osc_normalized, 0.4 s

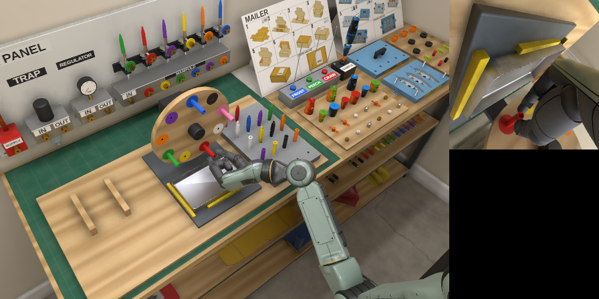R 237 -640 892, 27 -96 -3, 87 25 -42, 4, tips 16 40 148, 22 71 151, 8 54 75, -14 52 67. Base. Camera 517 27 1732, -28 -61 -74, -92 39 3

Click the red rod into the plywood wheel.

[-0.173, 0.120, 0.073, 0.428, -0.274, -0.349, 0.68, 0.013, -0.056, -0.001, -0.015, 0.085, -0.008, 0.000, -0.011, 0.062, 0.007, -0.023, 0.055, 0.000, 0.000, 0.000]
